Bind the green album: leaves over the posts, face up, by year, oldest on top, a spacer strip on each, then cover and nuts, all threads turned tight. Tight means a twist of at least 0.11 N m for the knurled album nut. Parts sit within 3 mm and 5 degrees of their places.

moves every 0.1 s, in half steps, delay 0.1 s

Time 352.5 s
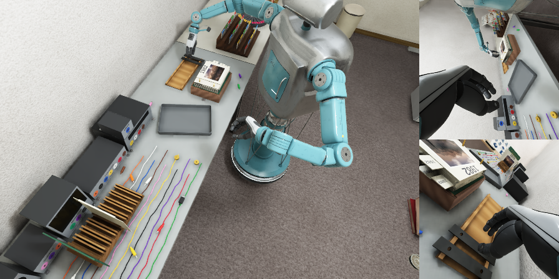C556 R484761586500600500459500409027t514526624i524569625m507568625e556686612 L536703391432573512505521402014t515468624i524438625m506438626e631699365

R498522501
R498534501
R499540503
R498536501
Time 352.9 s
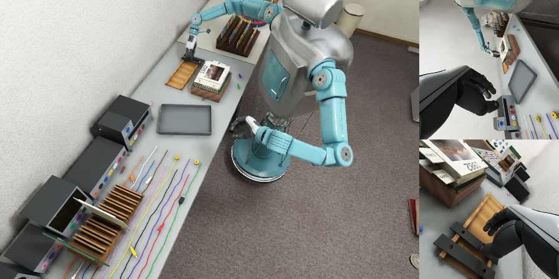C556 R483765587500600500459500409027t514526624i524569625m507568625e555689611 L536703391432573512505521402014t515468624i524438625m506438626e631699365

R500530500
R500522500
R500516500
R500508500
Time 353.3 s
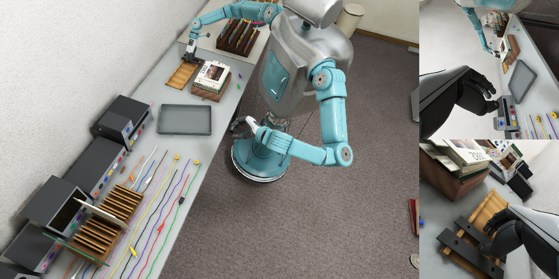C556 R483772587500600500459500409027t514526624i524569625m507568625e554693609 L536703391432573512505521402014t515468624i524438625m506438626e631699365

hold
hold
Rt501502500i500498500m500498500
Rt501504500i500496500m500495500
hold
